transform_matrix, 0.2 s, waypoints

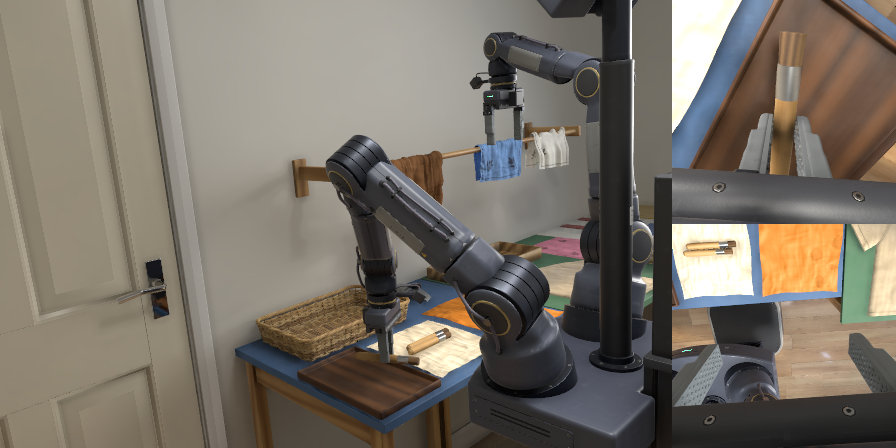R 378 -288 513, 0 0 -100, 0 -100 0, 110. L 424 141 66, 0 0 -100, -43 90 0, 18. Base. Camera -471 996 631, 75 -63 -20, -65 -76 -9
right matrix: 1.000 0.000 -0.002 0.378 0.000 -1.000 0.000 -0.288 -0.002 0.000 -1.000 0.513; gripper: 0.110
left matrix: -0.902 -0.431 -0.004 0.424 -0.431 0.902 -0.002 0.141 0.004 0.000 -1.000 0.066; gripper: 0.018
base: 0.000 0.000 0.000

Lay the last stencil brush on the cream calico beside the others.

right matrix: 1.000 0.000 -0.001 0.378 0.000 -1.000 0.001 -0.288 -0.001 -0.001 -1.000 0.513
left matrix: -0.829 -0.559 -0.004 0.434 -0.559 0.829 -0.003 0.110 0.005 0.000 -1.000 0.070; gripper: 0.016
base: 0.000 0.001 -0.001
